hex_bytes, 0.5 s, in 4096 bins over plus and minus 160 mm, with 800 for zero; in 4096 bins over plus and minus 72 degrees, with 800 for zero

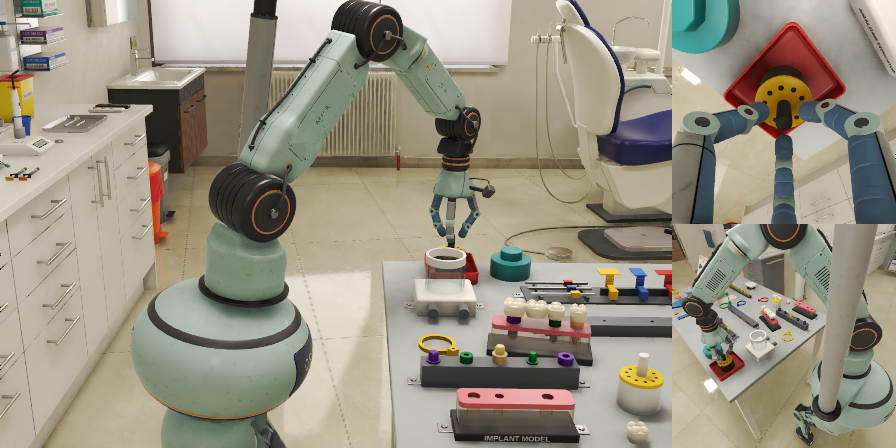R 260 580 1672, 0 100 0, -97 0 -26, 31, tips 0 -24 146, 21 12 146, -20 12 146. Base. Camera 1540, 0 32 95, 100 0 0

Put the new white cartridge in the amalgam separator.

B577914C87F580789BC5F800800800800800800800800800800800800
